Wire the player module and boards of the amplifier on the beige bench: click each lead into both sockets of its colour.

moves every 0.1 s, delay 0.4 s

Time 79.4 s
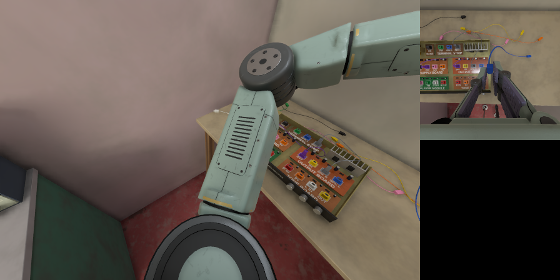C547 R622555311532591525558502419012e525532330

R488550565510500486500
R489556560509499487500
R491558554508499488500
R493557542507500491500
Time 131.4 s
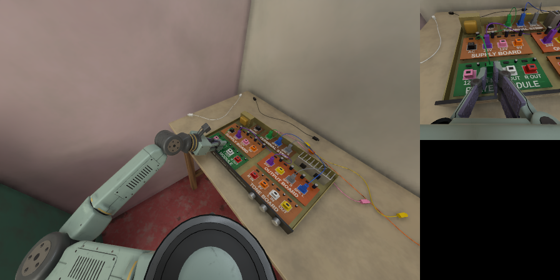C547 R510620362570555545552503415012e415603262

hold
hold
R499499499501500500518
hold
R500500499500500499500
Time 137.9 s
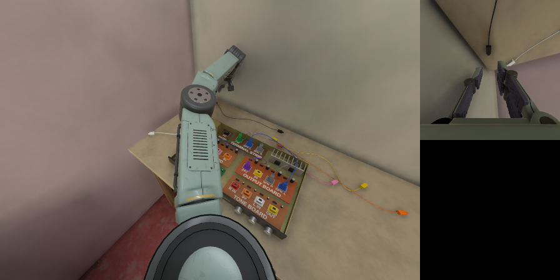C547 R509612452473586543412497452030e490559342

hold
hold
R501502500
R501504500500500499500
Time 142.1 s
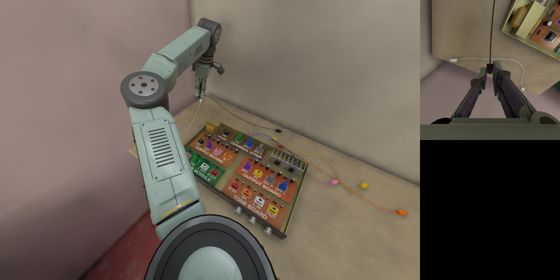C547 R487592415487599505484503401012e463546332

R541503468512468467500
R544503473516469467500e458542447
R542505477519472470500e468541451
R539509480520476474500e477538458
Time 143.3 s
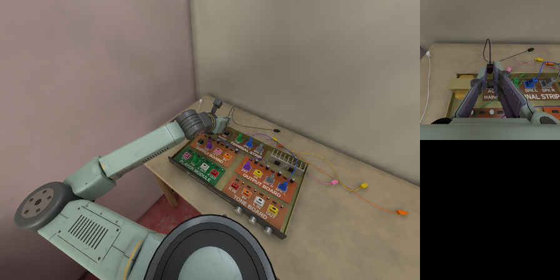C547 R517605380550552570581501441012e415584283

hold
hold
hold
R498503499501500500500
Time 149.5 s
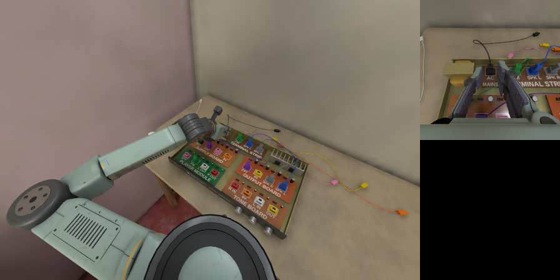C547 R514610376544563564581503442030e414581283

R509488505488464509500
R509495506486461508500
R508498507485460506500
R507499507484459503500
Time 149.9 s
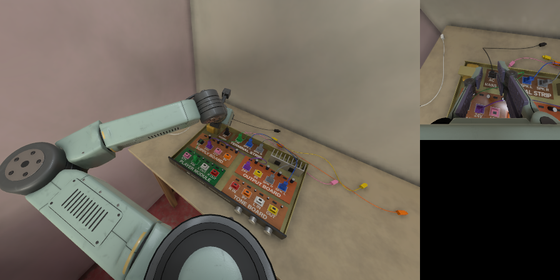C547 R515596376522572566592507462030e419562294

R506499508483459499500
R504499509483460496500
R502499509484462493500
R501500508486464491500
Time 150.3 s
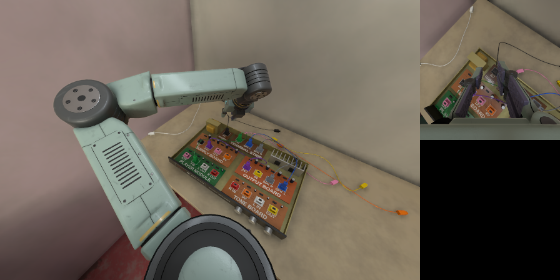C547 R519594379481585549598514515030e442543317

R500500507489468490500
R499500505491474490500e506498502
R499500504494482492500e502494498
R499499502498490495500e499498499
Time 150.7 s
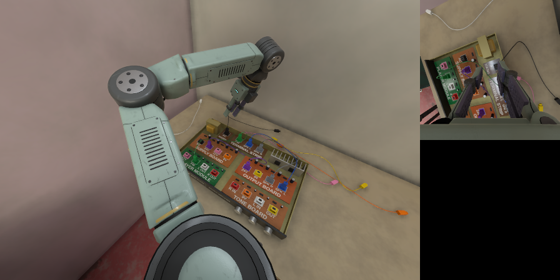C547 R521593382469594511576517563030e461542329

R500500501499496498500
hold
R500500500500500500500
R500500500
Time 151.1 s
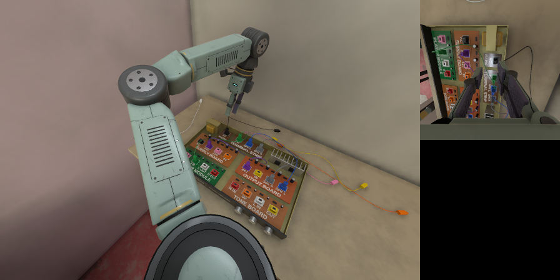C547 R520593384481598491553518583030e464542331

B499499500
B496495500
B491488500
B484479500
B478472500
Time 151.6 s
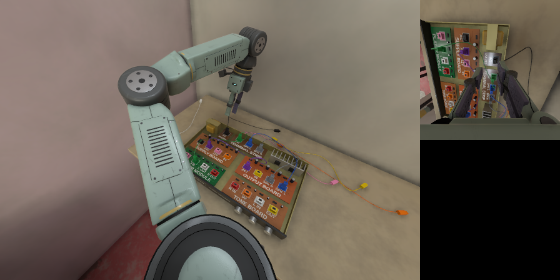C547 R520593384482598490551518584030e464543331

B474467501
B472464501
B471462500
B472463500
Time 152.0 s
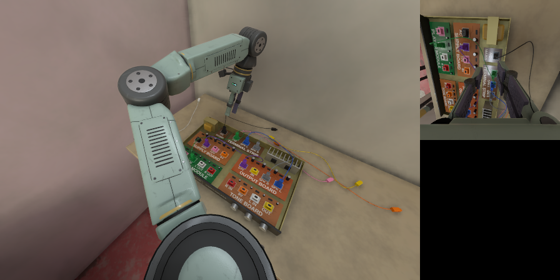C547 R520593384482598490552518584030e464543331

B474466500
B479473500
B484480500
B491489500
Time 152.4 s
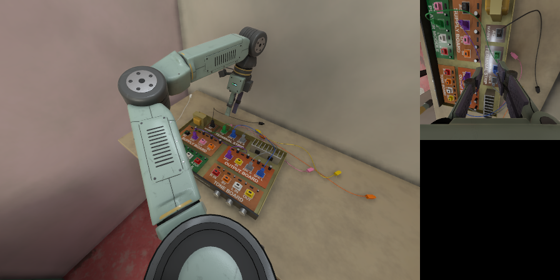C547 R520593384482598490552518584030e464543331

hold
hold
hold
hold
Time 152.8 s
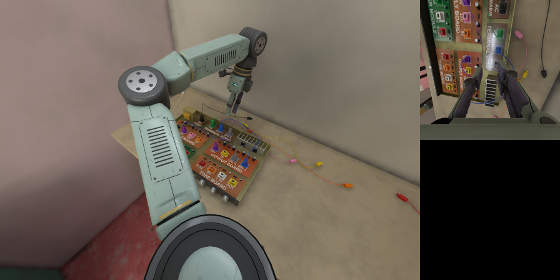C547 R520593385482598491552518584030e464543331

hold
hold
hold
R504499505498495498500
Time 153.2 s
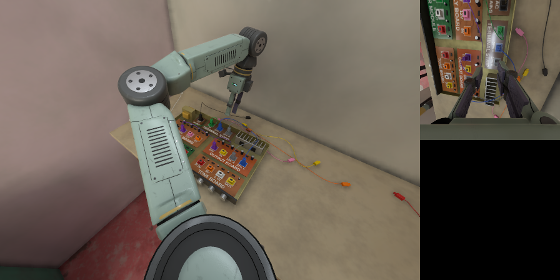C547 R520593384482598490552518584030e464543331

R508498511497489495500
R516500520495481491500
R524501529494474487500
R533502539494469483500
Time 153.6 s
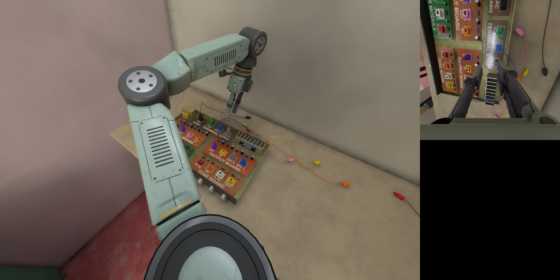C547 R521593385483598490551518584030e464543331

R538504544495468482500
R540512545496473485500
R539522542498480488500
R533533534500488493500
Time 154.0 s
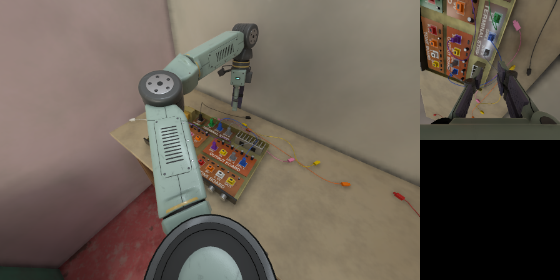C547 R528592395502598480526519595030e471547335

R523539524501493496500
R514541514
R506539507
R501530503
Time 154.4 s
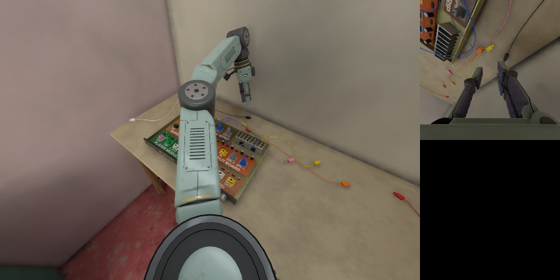C547 R544599412529593479496523597030e491555342

R500520501
R500510501
hold
hold
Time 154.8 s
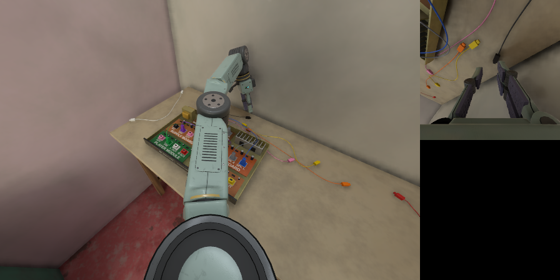C547 R549615417532593481493523597030e502564343

hold
R499502500502503497500
R499503500505506494500
R499505501508510491500
R499507501510513489500
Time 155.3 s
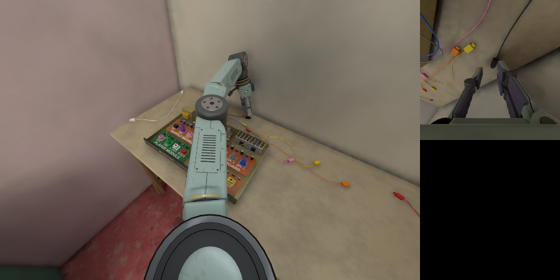C547 R550619417532593481493522597030e500567343

R499509501510514488500
R499509500509512489500
R499508500506508492500
R500508500503504496500
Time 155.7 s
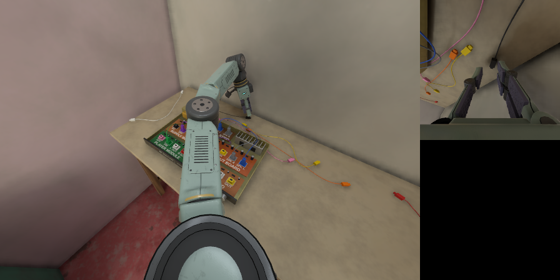C547 R549620417537591484502516599030e492569343

R500506500501502498500
R500504500500501500470
R500502500500500500500
R500502500
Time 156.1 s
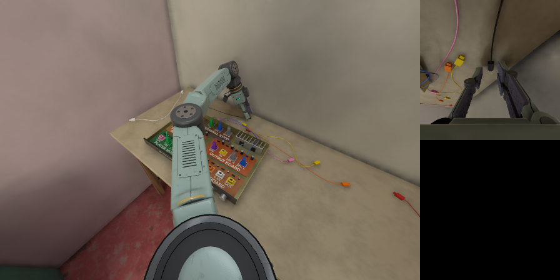C547 R549624418548587488520502598030e483574342

hold
hold
hold
hold
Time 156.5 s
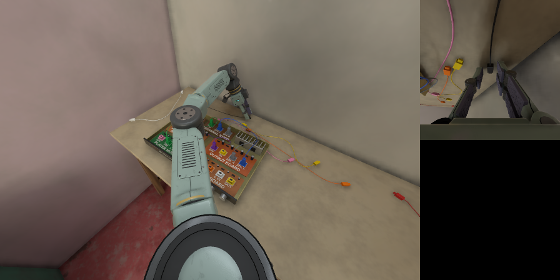C547 R549625418549586489522500597025e482575342

hold
hold
hold
R500492500
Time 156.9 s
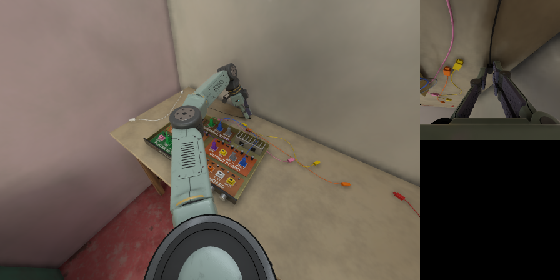C547 R549626418550586489522500598013e482575342

R500482500
R499466500500502502500
R496456499501506505500
R490448498503514510500
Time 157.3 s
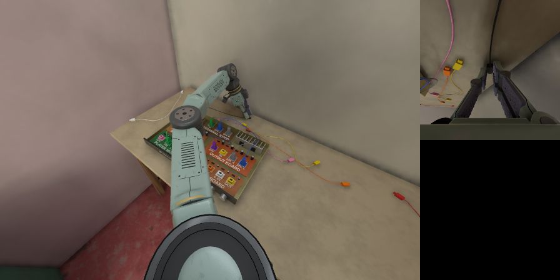C547 R549626418550586489522500598012e482575342

R483450496506521515500
R476454493511530521500
R470465490515536524500
R467479489517536523500
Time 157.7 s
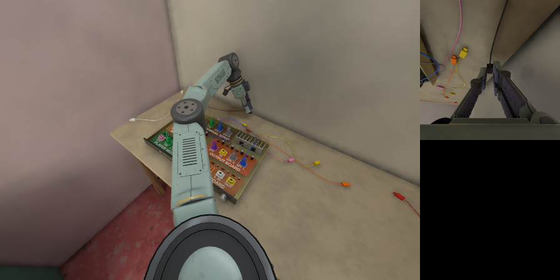C547 R548613418546588487526500597012e485568342

R466492489518533519500
R466500489518531515500
R464501488520530512500
R462501486521531509500
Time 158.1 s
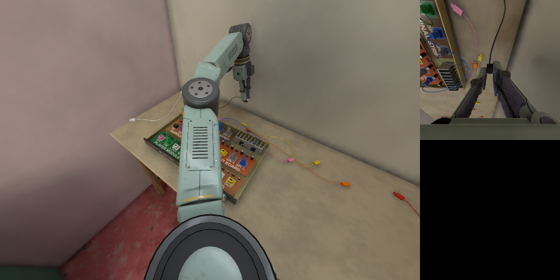C547 R539594415516598489561499579012e492552341

R458501484522531507500e425496459
R454502484523532505500
R453503485522530501500
R451503485521528499500
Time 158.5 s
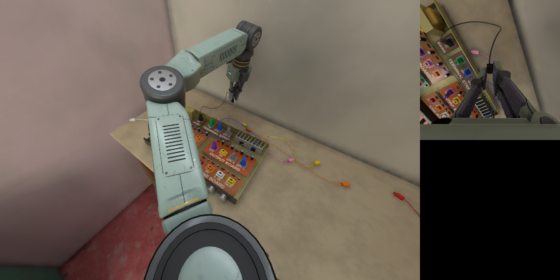C547 R524593410492598517591501542012e469543333

R451503486519525497500
R450503487517524496500
R449502488515521495500
R450502489514518495500
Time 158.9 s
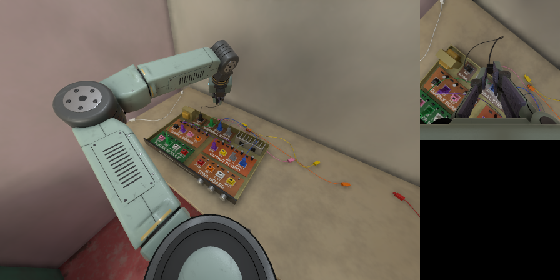C547 R505593404500586551600501498012e438545313

R451502490512516495500
R451503490510514495500
R456504491507511496500
R461507492506509497500
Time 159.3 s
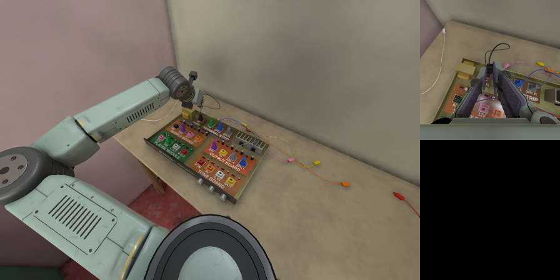C547 R484594398525570567594501465012e415562285

R470515494504506498500
R478524496502504499500
R488530498
R495531499
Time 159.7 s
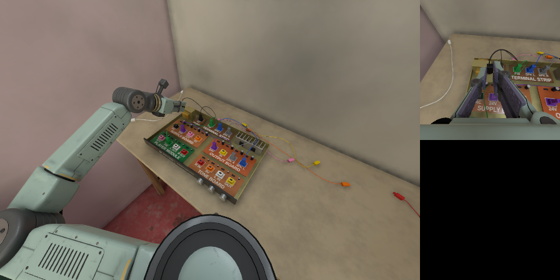C547 R464595394543557570585501447012e410581267

R499527499
R499519499
R500510500500500500500
hold
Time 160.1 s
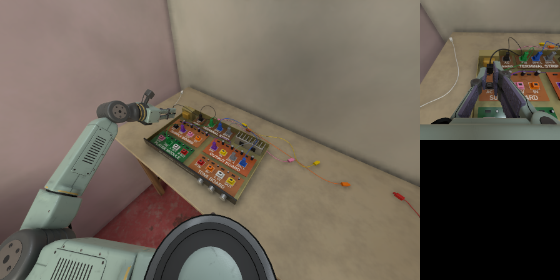C547 R454604392549553569581501441012e412593263

hold
hold
R499504499501500500500
R499508499502500499500
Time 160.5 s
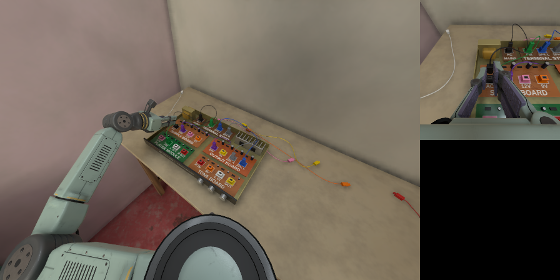C547 R454612392549553569581501441012e413597261

R499509499
R500509500
R500508500
R500507500
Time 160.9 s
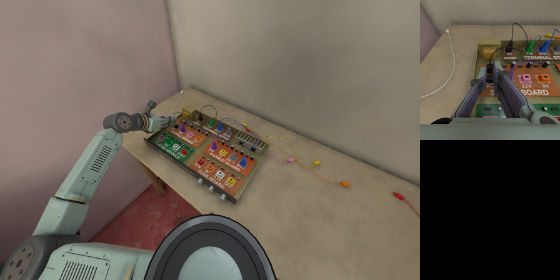C547 R453613392549553569581502441012e413598261

R499505500
R500505501
R500506501500500501500
R501507501499501501500
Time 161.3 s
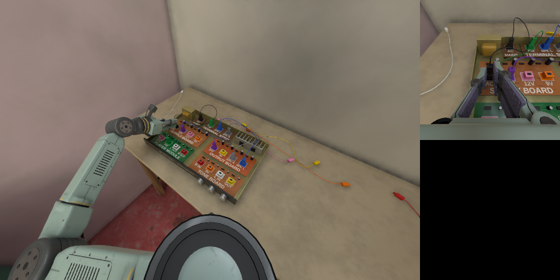C547 R453617392550552570581502441012e414601260

R501509501498500501500
R501511501
R501514501497500502500
R501515501
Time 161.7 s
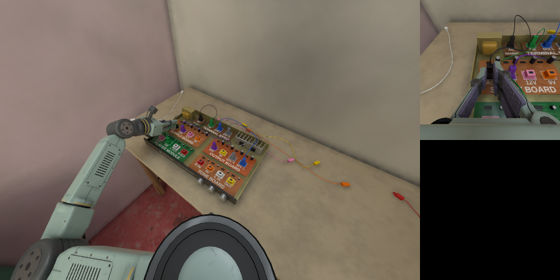C547 R453618392549551570581502441012e414602260

R502516502496500502500
R502515502496500502500
R502517502
R502518502495501502500
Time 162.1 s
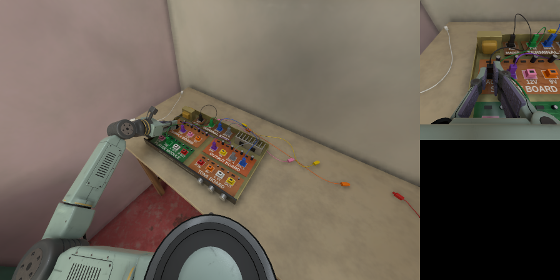C547 R453619392549552570581502441012e414603261

hold
R502514502496500502500
R501508501498500501500
R501503500499500500500
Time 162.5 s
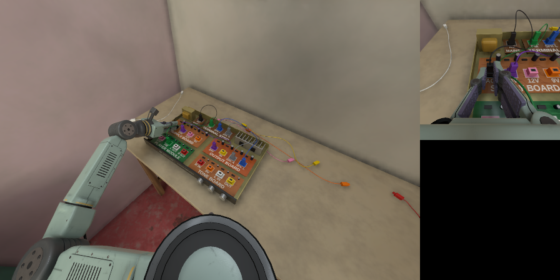C547 R453621392549552570581503441013e414603261

R501501500500500500500
hold
hold
R500503500499500500500
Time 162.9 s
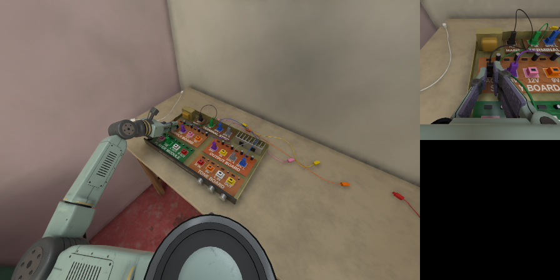C547 R453621392549553569581502441012e414602261

R500506500498500501500
R500508500498500502500
R501511500
R501513500497500502500
R501515501496500502500
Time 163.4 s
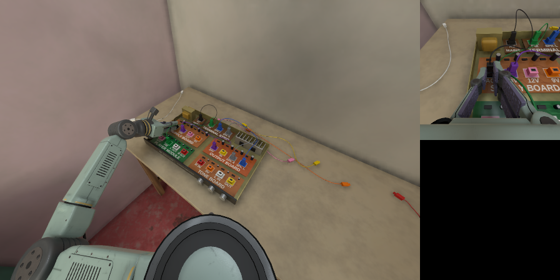C547 R453621392549553569581502441012e414602261

R501516501
R501518501
hold
R501517501
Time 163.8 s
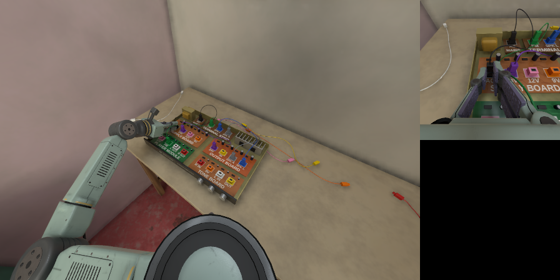C547 R453621392548553570581503442012e414602261

R501510500497501501500
R500504500499501500500
R500503499
R500502499
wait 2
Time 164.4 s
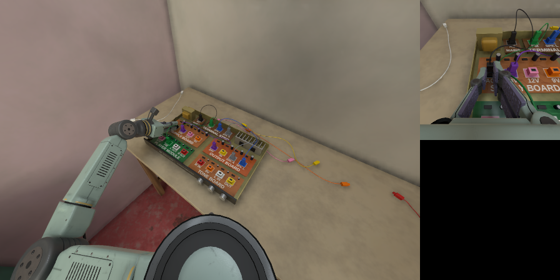C547 R453621392549553570581502442012e414602261

R500501499
R500499499500500500500
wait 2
R500499499500500500518
R500500499
hold
R500500500
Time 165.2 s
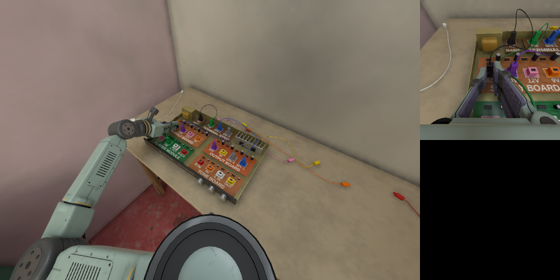C547 R453621392549553569581502441012e414602260

R499498498498500502500
R497494496495500504500
R495487493493500505500
R495480492492500506500
